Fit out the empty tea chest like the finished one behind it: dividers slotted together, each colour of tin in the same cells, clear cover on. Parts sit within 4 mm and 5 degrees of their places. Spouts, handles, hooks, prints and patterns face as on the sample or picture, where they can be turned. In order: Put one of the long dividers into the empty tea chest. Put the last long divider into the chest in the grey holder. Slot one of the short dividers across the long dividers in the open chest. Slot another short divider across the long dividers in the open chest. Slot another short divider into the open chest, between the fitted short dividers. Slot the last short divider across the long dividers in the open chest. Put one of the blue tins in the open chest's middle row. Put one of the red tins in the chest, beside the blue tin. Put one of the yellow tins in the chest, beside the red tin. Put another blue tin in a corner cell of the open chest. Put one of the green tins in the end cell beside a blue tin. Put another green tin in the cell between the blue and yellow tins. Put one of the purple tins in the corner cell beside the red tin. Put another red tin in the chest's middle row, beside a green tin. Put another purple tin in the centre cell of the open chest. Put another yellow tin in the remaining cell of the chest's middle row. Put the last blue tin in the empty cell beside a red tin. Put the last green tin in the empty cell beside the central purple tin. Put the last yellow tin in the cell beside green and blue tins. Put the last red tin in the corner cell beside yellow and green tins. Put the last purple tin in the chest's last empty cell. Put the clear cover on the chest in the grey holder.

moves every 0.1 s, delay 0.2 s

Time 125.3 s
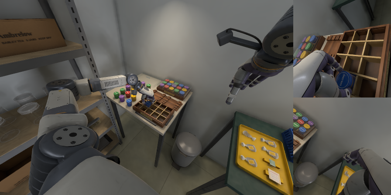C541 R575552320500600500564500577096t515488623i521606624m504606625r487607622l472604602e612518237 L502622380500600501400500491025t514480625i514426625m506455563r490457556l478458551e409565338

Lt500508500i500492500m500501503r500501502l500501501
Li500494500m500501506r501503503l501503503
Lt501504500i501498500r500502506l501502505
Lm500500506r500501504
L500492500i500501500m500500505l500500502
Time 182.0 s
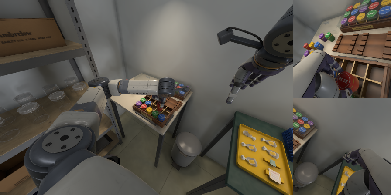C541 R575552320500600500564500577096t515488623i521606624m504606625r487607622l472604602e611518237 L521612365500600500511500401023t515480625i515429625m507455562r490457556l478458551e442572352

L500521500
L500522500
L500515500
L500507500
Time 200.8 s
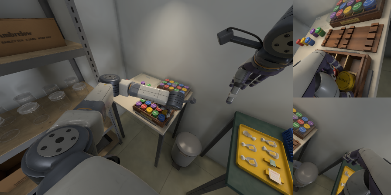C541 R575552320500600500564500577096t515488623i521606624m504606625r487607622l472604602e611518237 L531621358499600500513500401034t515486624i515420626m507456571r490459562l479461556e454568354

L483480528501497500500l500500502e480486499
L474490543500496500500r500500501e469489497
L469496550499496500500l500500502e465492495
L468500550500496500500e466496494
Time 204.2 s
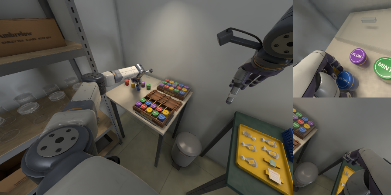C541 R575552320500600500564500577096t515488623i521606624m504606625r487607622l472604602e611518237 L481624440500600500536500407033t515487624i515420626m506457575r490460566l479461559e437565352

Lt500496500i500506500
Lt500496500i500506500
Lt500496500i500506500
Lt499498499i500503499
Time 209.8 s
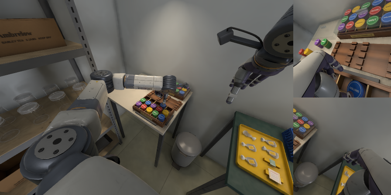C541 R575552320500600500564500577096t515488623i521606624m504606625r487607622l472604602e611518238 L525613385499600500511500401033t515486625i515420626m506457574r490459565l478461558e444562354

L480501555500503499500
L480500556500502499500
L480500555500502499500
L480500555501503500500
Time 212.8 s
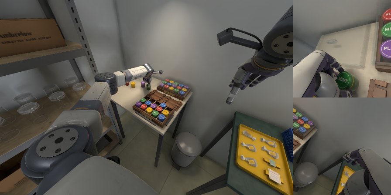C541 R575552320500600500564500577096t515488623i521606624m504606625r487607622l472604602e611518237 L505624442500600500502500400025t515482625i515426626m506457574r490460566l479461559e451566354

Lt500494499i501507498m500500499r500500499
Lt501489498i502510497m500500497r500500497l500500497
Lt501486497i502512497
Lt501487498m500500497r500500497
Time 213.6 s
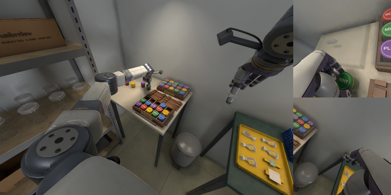C541 R575552320500600500564500577096t515488623i521606624m504606625r487607622l472604602e611518237 L505622442500600500502500400023t515481624i515430625m507457569r490460562l479460556e450565354

L504458482500499500500m500500497r500499497l500500498e487481500
L509474465500498500500e480486498
L512491451500498500500m500500497l500499498
L513499445499498500500m500499498r499499498l500499498
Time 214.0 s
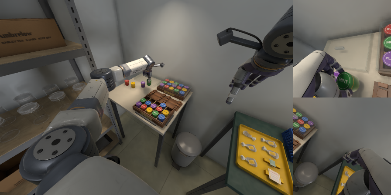C541 R575553320500600500564500577096t515488623i521606624m504606625r487607622l472604602e612519237 L506607437500600500503500400023t515481624i515430625m507457566r491460558l479459553e445559354

L514501445499497500500
L515502444499497500500
L515502444m500499499r500498499
L515502444499498500500e496499499
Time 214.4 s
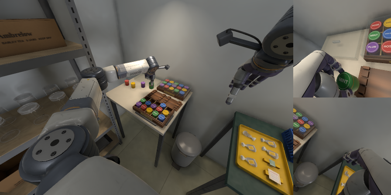C541 R575553320500600500564500577096t515488623i521606624m504606625r487607622l472604602e612519237 L511606416500600501506501400023t515481624i515430625m507456564r490459556l478458551e437559352

L514502445499497500500e500499500
L514502445499497500500e504500501
L512504453499498500500e508501502
L509509465
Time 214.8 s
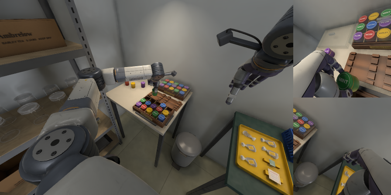C541 R575553320500600500564500577096t515488623i521606624m504606625r487607622l472604602e612518237 L517606394500600501510501400024t515481624i515430625m507455563r490457556l478458551e437559352

L505510480
L503506491
hold
hold
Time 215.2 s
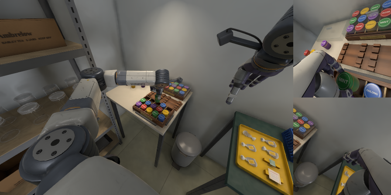C541 R575552320500600500564500577096t515488623i521606624m504606625r487607622l472604602e611518237 L520608382500600500511500401024t515481624i515430625m507455563r490457556l478458551e438559353

hold
L500509502499499501500
L500518503498499502500
L500522503498499501500
L500520502
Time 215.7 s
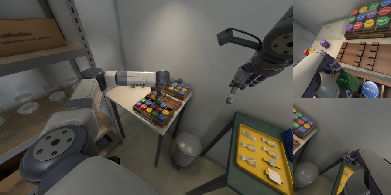C541 R575552320500600500564500577096t515488623i521606624m504606625r487607622l472604602e612518238 L520611382499600499512499401024t515481624i515430625m507455563r490457556l478458551e440561353

L500521500
L500521499
L500515499
hold
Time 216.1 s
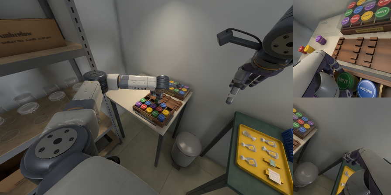C541 R575552320500600500564500577096t515488623i521606624m504606625r487607622l472604602e612518237 L520619383499600498512498401024t515481624i515430625m507455563r490457556l478458551e440564353

L500501500
hold
hold
Lt501494499i500506499
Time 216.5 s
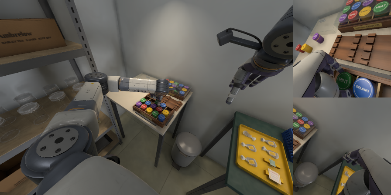C541 R575552320500600500564500577096t515488623i521606624m504606625r487607622l472604602e612518237 L520622383499600498512498401024t515481624i515430625m507455563r490457556l478458551e440565353

Lt501500500i500501500
Lt500502500i500498500
Lt500504500i501496500
Lt500507500i501492500m500501503r500501502l500501501
Lt500505500i500492500m500501507r500504503l501503503
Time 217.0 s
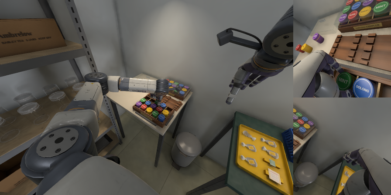C541 R575552320500600500564500577096t515488623i521606624m504606625r487607622l472604602e612518237 L520622383499600498512498401026t515483625i515428625m507455563r490457556l478458551e440565353

Lt500502500i500495500m500502507r500502506l500502505
Lt500499500i499499500m500501507r500501504
L500493501m500500505r500500503l500500502
L499479501r500499504l500499503
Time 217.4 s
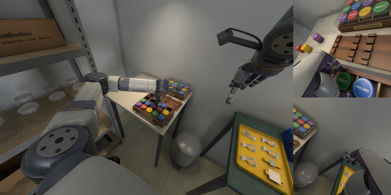C541 R575552320500600500564500577096t515488623i521606624m504606625r487607622l472604602e611518237 L520622383499600498512498401034t515487625i515420625m507457570r490460560l478461555e440565353

L492473511500502500500e492486499
L479479526500505500500
L468490540500507500500r500500502l501500501
L463497547500508500500r500501501
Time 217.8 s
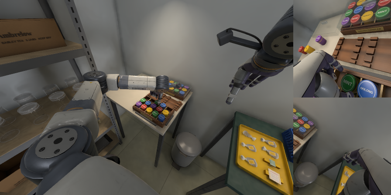C541 R575552320500600500564500577096t515488623i521606624m504606625r487607622l472604602e611518237 L519616384499600498511498401033t515487625i515420626m507456574r490459564l478460558e438562353

L462500548501508500500
L463500547501508499500m500500501r500501501l500501501
L463500547501508499500
L463499548501509499500e486496494
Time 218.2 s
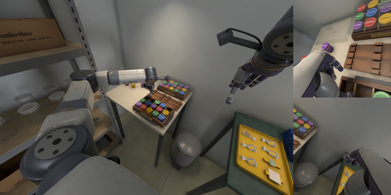C541 R575552320500600500564500577096t515488623i521606624m504606625r487607622l472604602e612518237 L504613403499600498500498400033t515486625i515420626m507456574r490460566l479460559e425560348

L462500548501509500500e491496496
L463500548501508500500e496499498
L463500547501508499500
L463500547501508499500
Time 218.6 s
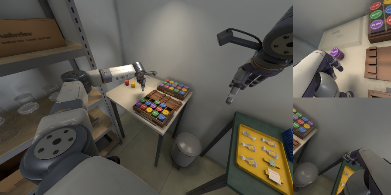C541 R575553320500600500564500577096t515488623i521606624m504606625r487607622l472604602e612518237 L489613422499600499488499401033t515486625i515420626m507456575r490460566l478461560e421560346

L463500547501509500500
L464500546501509500500
L470505538501507500500
L480513526501504500500
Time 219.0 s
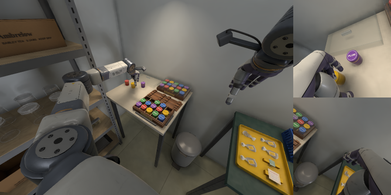C541 R575553320500600500564500577096t515488623i521606624m504606625r487607622l472604602e612519237 L475614441500600499477499403033t515486625i515420626m507456575r490460566l478461560e425561348

L490516514
L496510505
hold
hold
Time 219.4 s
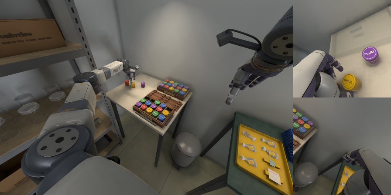C541 R575553320500600500564500577096t515488623i521606624m504606625r487607622l472604602e612519237 L467618450500600499472500404033t515486625i515420626m507456575r490460566l478461560e431564350

hold
L500507500
L500514500e501502500
L501517500e503503501
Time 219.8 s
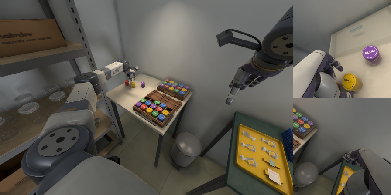C541 R575553320500600500564500577096t515488623i521606624m504606625r487607622l472604602e612519237 L467618450500600500472500404033t515486625i515420626m507456575r490460566l478461560e431564350

L501513501
L501508500
hold
hold
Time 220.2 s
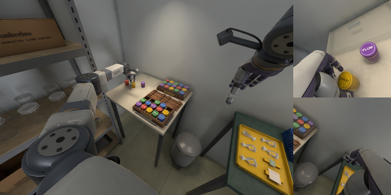C541 R575552320500600500564500577096t515488623i521606624m504606625r487607622l472604602e611518237 L467624450500600500472500404033t515486625i515420626m507456575r490460566l478461560e432565350

L500500500
hold
Lt500495500i500505500
hold
Lt500495500i501506500
Lt499496500i500506500
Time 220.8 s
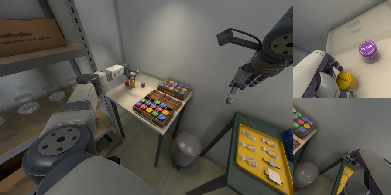C541 R575553320500600500564500577096t515488623i521606624m504606625r487607622l472604602e612518237 L468624450500600500472500404028t515483625i515424626m507456575r490460566l478461560e432565350

Lt500496500i500506500
Lt500499500i500501500
Lt501496499i501504499m500500499r500500499
Lt501491498i501508498m500500497r500500497l501499498
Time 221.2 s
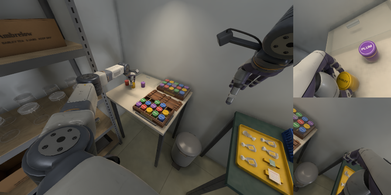C541 R575552320500600500564500577096t515488623i521606624m504606625r487607622l472604602e612519237 L468624450500600500472500404024t515481625i515428626m507456575r490460566l478461560e432565350

Lt501488498i501512498
Li501511498m500500497r500500497l501499497
L500492500t500488498i501512498m500500497r500500497
L500479500m500500497r500500497l500500498
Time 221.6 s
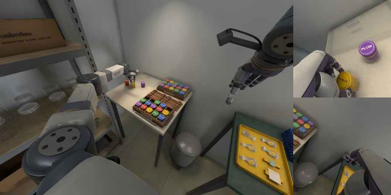C541 R575553320500600500564500577096t515488623i521606624m504606625r487607622l472604602e612518237 L468624450500600500472500404023t515480624i515429625m507456571r490460563l479460557e432565350

L501464498m500500497r500500497l500500498
L503454494500499500500
L511457484500497500500m500500497r500500497l500499498
L522473469500494500500
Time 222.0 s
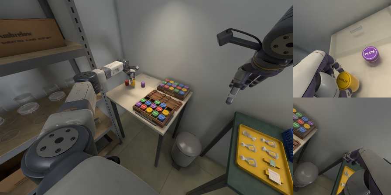C541 R575553320500600500564500577096t515488623i521606624m504606625r487607622l472604602e612518237 L468612449500600500472500404022t515480624i515429626m507456568r490460560l479460555e430561350

L530491458500492500500m500500497r500499498l500499498
L533499453500491500500e480493492
L534501453499491500500m500499498r499499499l500499498
L534502452499491500500
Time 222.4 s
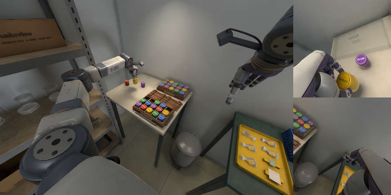C541 R575552320500600500564500577096t515488623i521606624m504606625r487607622l472604602e612518237 L478605435500600501481501402022t515480624i515429626m507456565r491459558l478459553e421558346

L534502452499491500500m500499498r499499499
L533501453499491500500
L534501452499491500500
L535501453499491500500r500498499
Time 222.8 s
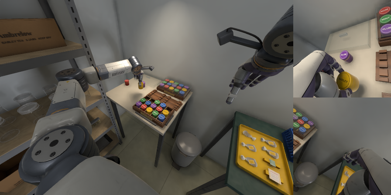C541 R575552320500600500564500577096t515488623i521606624m504606625r487607622l472604602e611518237 L491606416500600500494500400023t515480624i515429626m507455563r490459557l478458551e419557346

L534502453499492500500
L534502454499492500500e521498510
L528504460500493500500
L521507471500494500500
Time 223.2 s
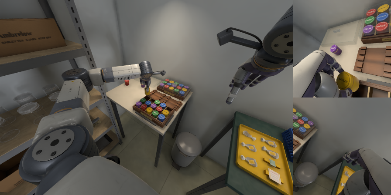C541 R575552320500600500564500577096t515488623i521606624m504606625r487607622l472604602e611518237 L504606398500600500505500400023t515480624i515429626m507455562r490457556l478458551e425557348

L512509483
L506506493
hold
hold
